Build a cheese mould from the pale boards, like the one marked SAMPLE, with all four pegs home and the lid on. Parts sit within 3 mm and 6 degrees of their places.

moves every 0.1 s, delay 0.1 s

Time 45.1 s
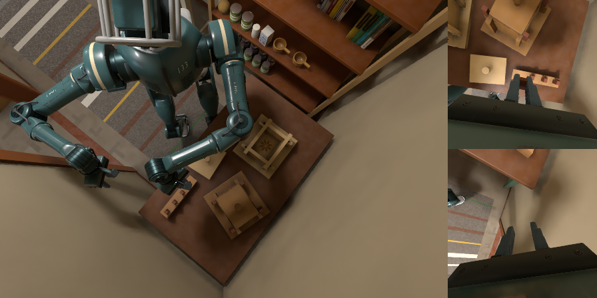C583 R388738246499594466500466406033e327707303 L465736243527594478438499421013e515690293

hold
B500500501
B499500507
B498501517
B497503530
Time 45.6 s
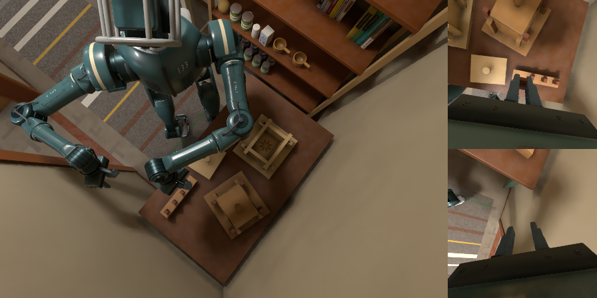C583 R389738246500594466501466406033e327707302 L466735243527594478439499421013e515690294

B495504542
B494504553
B493504561
B492505568
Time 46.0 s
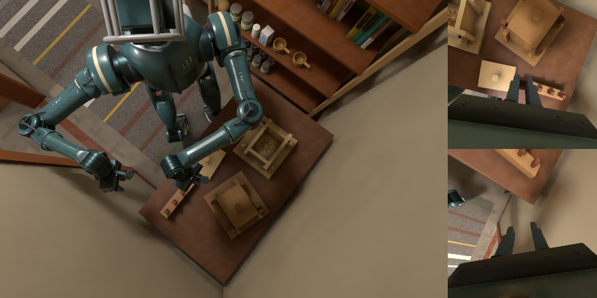C583 R405738242504594466512466407033e337707291 L481735249529594481449499414013e525690304

B491506574
B491506577
B491506578
B491505577
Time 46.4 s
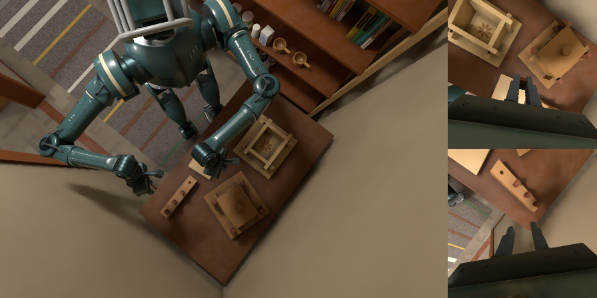C583 R435738241511594468532466411033e358707274 L508735264533594488468499405013e538690327

B491505573
B492505568
B493505561
B494504552
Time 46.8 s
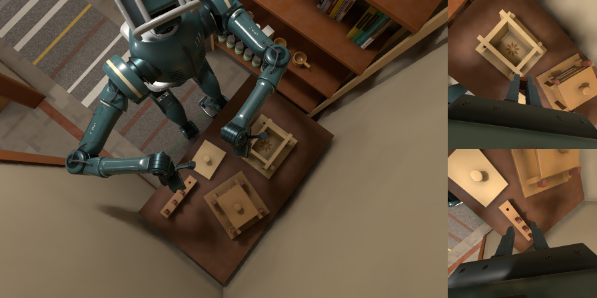C583 R464738246517594471551466421033e382707261 L531735284534594496490499401013e546690353

B496503541
B497502529
B498501517
hold
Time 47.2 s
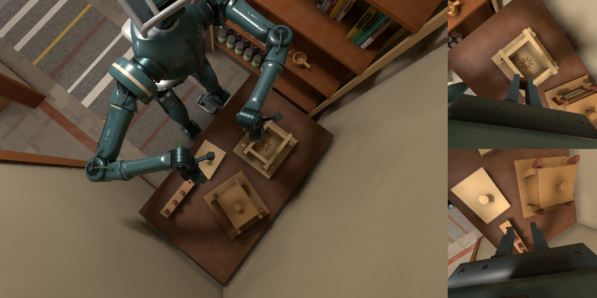C583 R481738252521594473560466428033e397707256 L542735298535594500503499400013e549690368

hold
hold
hold
hold
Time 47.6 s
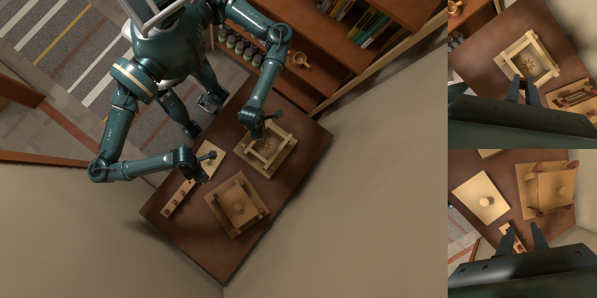C583 R482738252521594474561466428033e399707256 L543735299535594501504499400013e549690369

L514504498500505500500
L529509494500511501500
L544514491500520502500
L553517489500528501500
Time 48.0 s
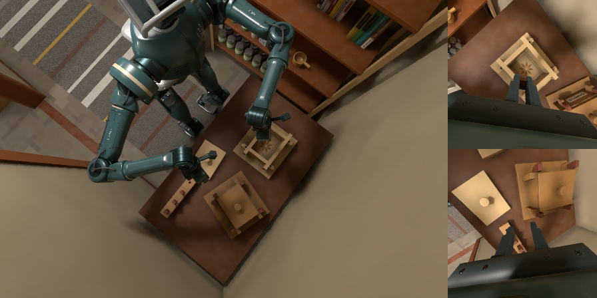C583 R482738252521594474561466428033e398707256 L551738298534594497493499400013e550691371

L557519489500533500500
L556521489499533499500
L548523490499526498500
L537524492499518498500
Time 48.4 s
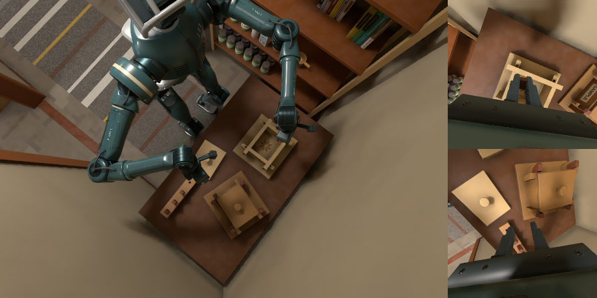C583 R482738252521594474561466429033e398707256 L575746294529594482449499414013e556696378

L521523495
L508520498499503499500
L500512500
L499503500500500500500
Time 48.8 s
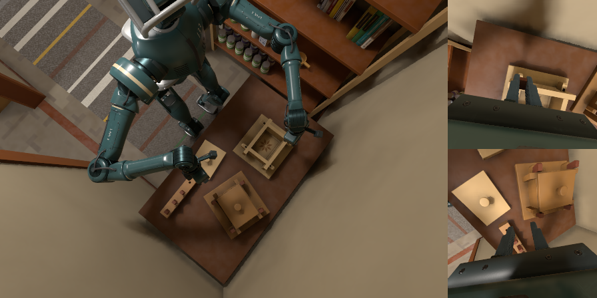C583 R482738252521594474561466428033e398707256 L582756292528593478439500420013e556702378

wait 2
L500500500
hold
L499502501
L497505502
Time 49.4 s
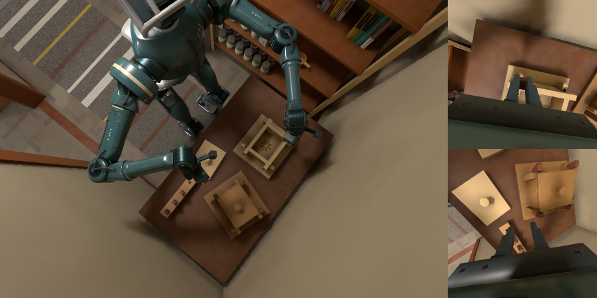C583 R482738252521594474561466428033e399707256 L582756292528594478440500420013e556702378

L497507503
L498508502
L499508501
L499508500
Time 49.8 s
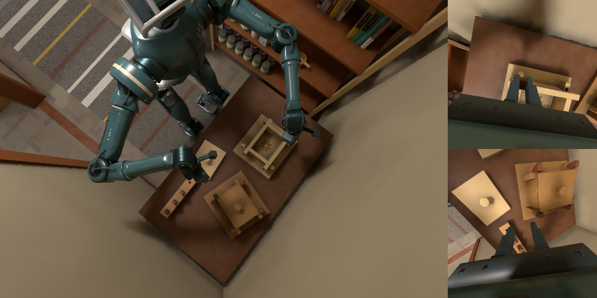C583 R482738252521594474561466428033e399707256 L581758293528594478440500420013e557703379

L500509500
L500512500
L500514500
L500515500
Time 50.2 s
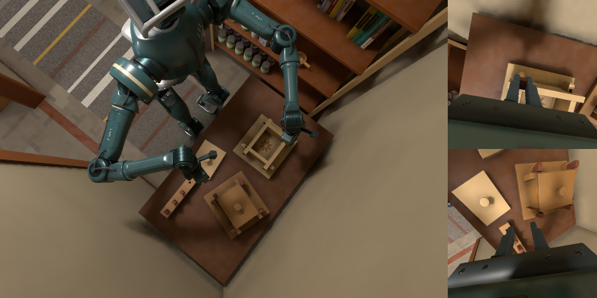C583 R482738252521594474561466428033e399707256 L581762293528594479440500420013e557705379

L500514500
L500511500
L500507500
hold
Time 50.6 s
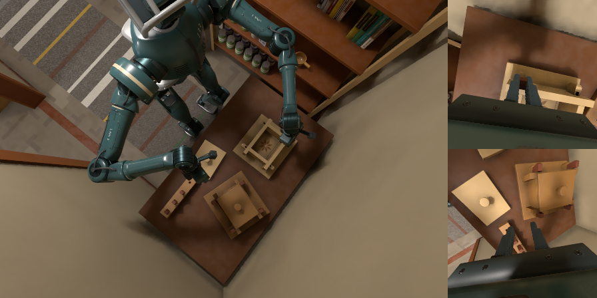C583 R482738252521594474561466428033e399707256 L581768293528594478440500420013e556708379

hold
hold
L500501500500500500519
hold
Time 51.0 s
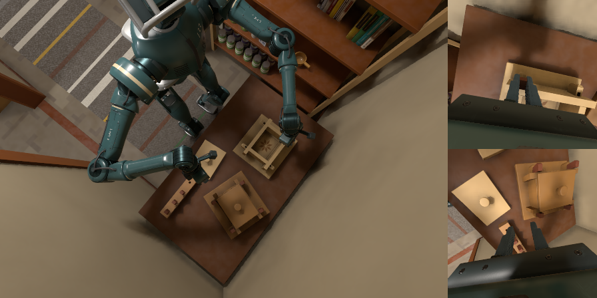C583 R482738252521594474561466428033e399707256 L581769293528593478440500420014e556709379

hold
hold
R498501498500501500500 L499497501
R490505490502504499500 L497487503
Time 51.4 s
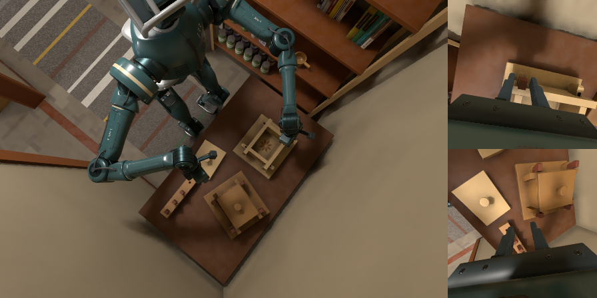C583 R482738252521594474561466428033e399707256 L581769293528594478440500420032e556709379

R480509481504510499500 L495478505
R471513473507521497500 L493474506
R466515468508531494500 L495474511
R464516465505536493500 L496475524
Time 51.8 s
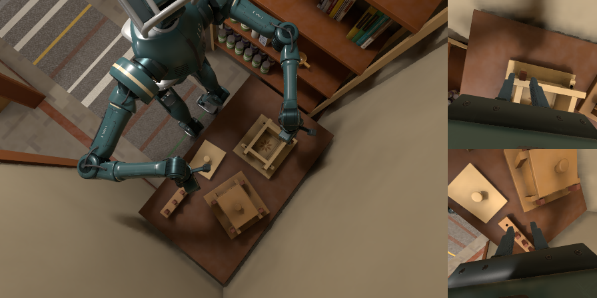C583 R473743243519595476542470414033e391705259 L579760295528593478440500420032e558705381

R464517464503537493500 L495476538500500501500
R464517465505537494500 L494477550500500502500
R464518467510537497500 L493478556499500502500
R465518471516535501500 L492479559
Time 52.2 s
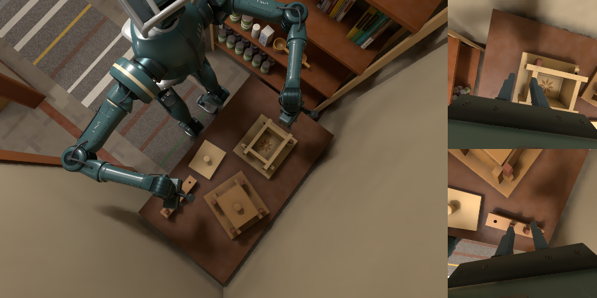C583 R458750227514596476487477403033e379701264 L576749313527594477440498420032e565699397

R467519474519532503500 L493480558500500502500
R470519476516528504500 L494482553500501502500
R473520479512523504500 L494485545
R481518484506513503500 L495489533500500501500
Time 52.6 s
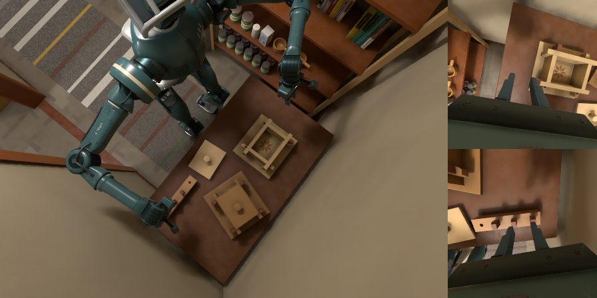C583 R445758216503600497446499416033e382703263 L573741336526594476439496421032e569695421

R488514489502505501500 L497493522
R495508495 L499497511
hold
L500500500
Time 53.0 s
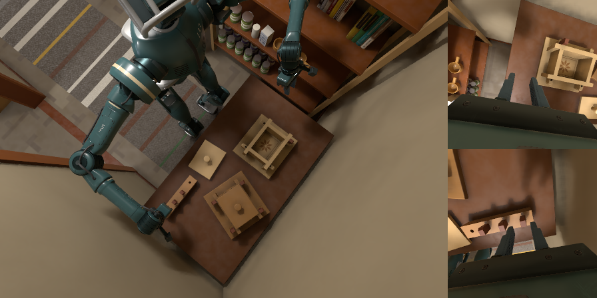C583 R441763212502600501439502421033e384705262 L572738344525594475439496421032e568695431

hold
R500502499
R501510499499499500500
R501518499
R501522499
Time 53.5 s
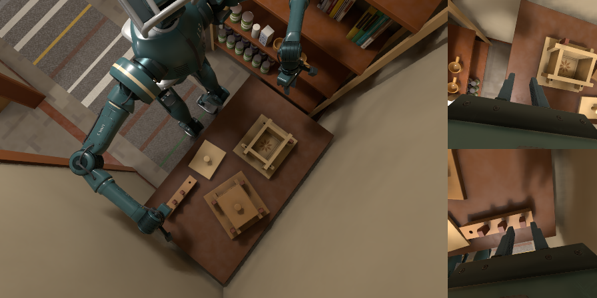C583 R441765212502600500439501420033e384705262 L572738344525594476439496421032e568695431

R500522499
R500519500
R500515500
R500508500
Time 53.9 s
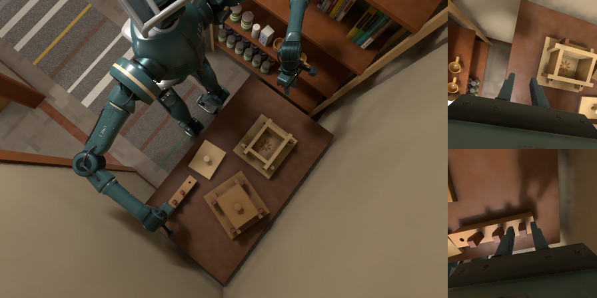C583 R441774212502600500440501420033e385707262 L572738344525594476439496421032e568695431

hold
hold
R500500500500500500466
hold
hold
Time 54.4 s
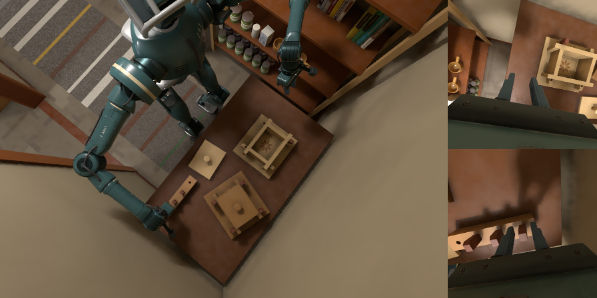C583 R441776212502600500440501420032e385707261 L572738344525594476439496421032e568695431

hold
hold
hold
hold
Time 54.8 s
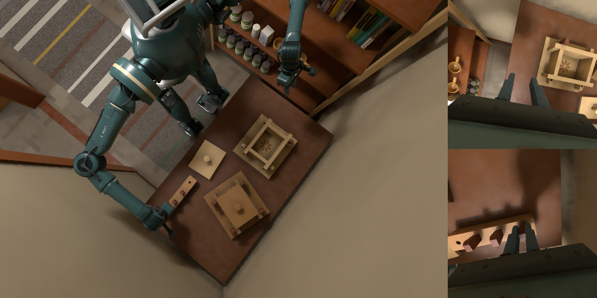C583 R441776212502600500440501420013e385708261 L572738344525594476439496421032e568695431

R500491500
R500478500
R500467500
R501461500
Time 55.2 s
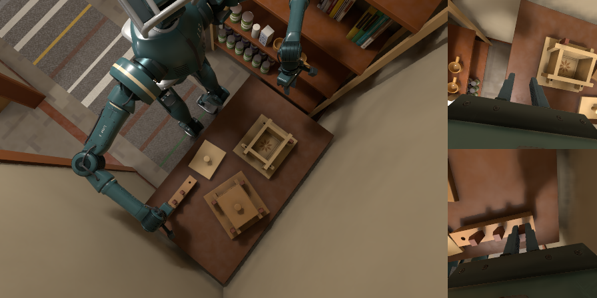C583 R441770212502600500440501420013e384707262 L572738344525594476439496421032e568695431

R506461505500498500500
R514464513500493501500
R524471521499483501500
R533480528497471500500
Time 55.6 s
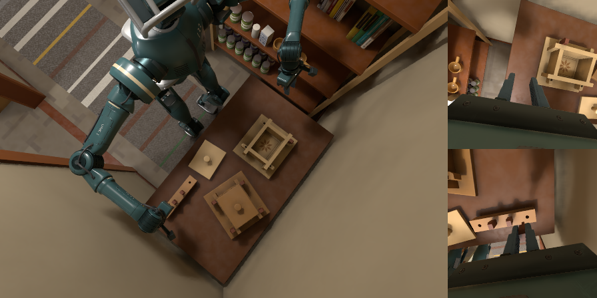C583 R445754215501600499446500416013e384704262 L572738344525594476439496421032e568695431

R537489531494463500500
R537493530491460500500
R536495528489459500500e506498496
R536497527488459500500e506500497
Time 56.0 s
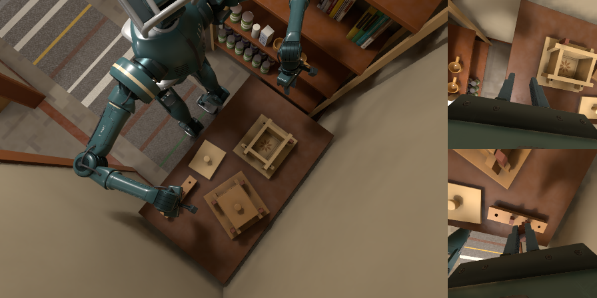C583 R460749228504599489498489401013e387705260 L572738344525594476439496421032e568695431

R536498528487460500500
R536499529488460501500
R537498529490460503500
R537499530491460504500
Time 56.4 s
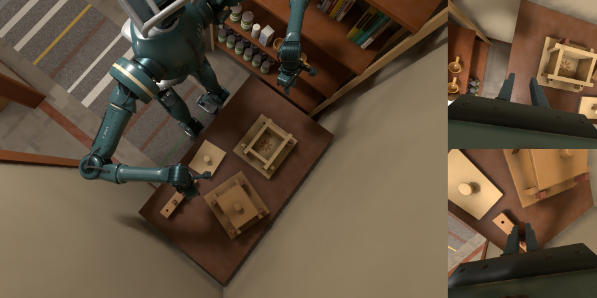C583 R475748241514596475554472421013e391706258 L572738344525594476439496421032e568694431

R537499532494459506500
R536499533497459508500
R535500533500460510500
R534500533502460512500e546503493
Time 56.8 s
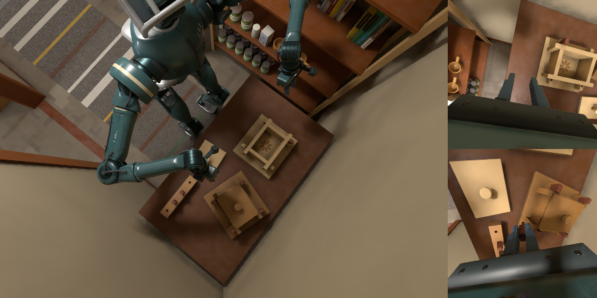C583 R490748255520596479592474469013e404711255 L572738344525594476439496421032e568694431

R533500533504460513500
R532499533505460512500
R531500533505460511500
R531501532504459510500
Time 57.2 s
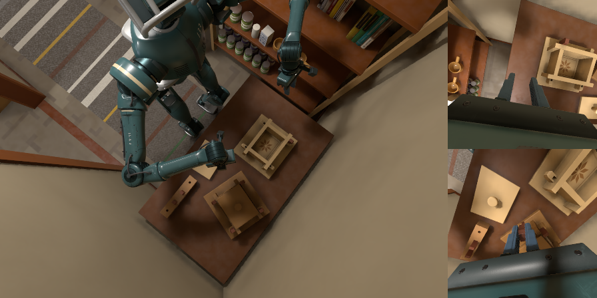C583 R504747269510599494596492527013e425712253 L572738344525594476439496421032e568695431

R534502533503460508500e549489508
R538503535502463506500e550488512
R536506533501472503500
R531511529501484501500
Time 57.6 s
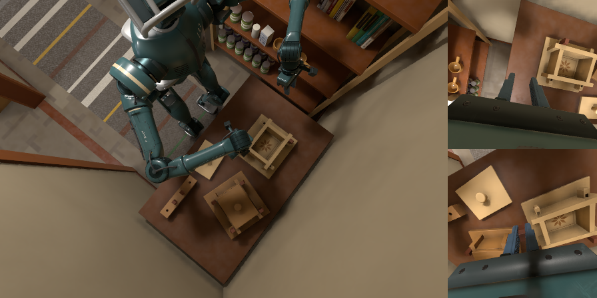C583 R519748284500600500567499574013e447709257 L572738344525594476439496421032e568694431

R520515519501493500500
R509518508
R502514501
hold
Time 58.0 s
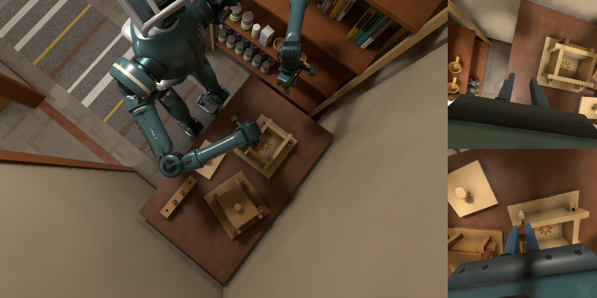C583 R526755291500600501559499581013e457711262 L572738344525594476439496421032e568694431

R499501500
hold
hold
R500502499
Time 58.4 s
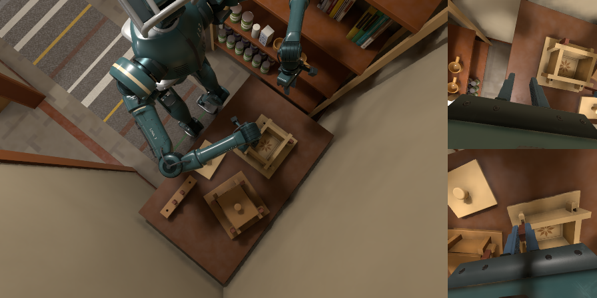C583 R526756291500600502560499580013e457712262 L572738344525594476439496421032e568694431

R501506498499501500500
R501508498
R500508499
R500508499
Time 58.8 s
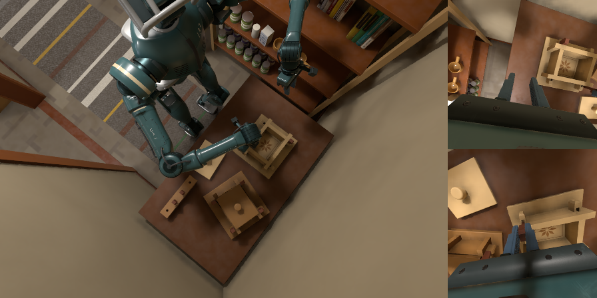C583 R526758290500600501560500580013e457713262 L572738344525594476439496421032e568694431

R500508499
R500510500
R500512500
R500514500
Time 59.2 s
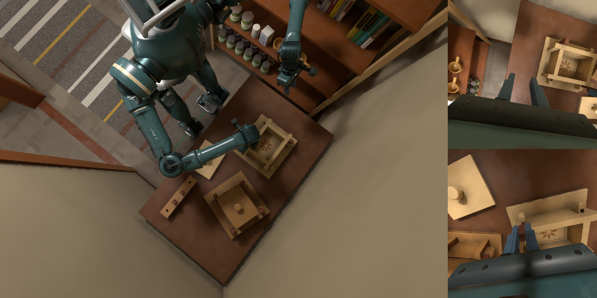C583 R526762290500600501560500580013e456715262 L572738344525594476439496421032e568694431

R500515500
R500514500
R500511500
R500506500
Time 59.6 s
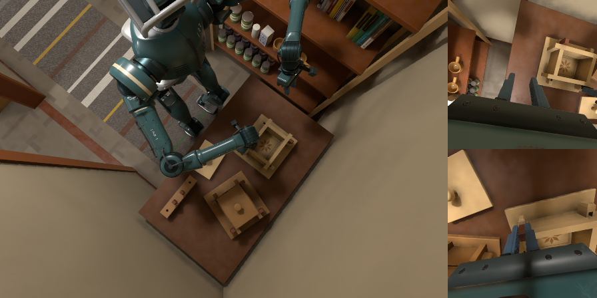C583 R526768290500600501560499580013e456717262 L572738344525594476439496421032e568694431

hold
hold
R500501500500500500520
hold
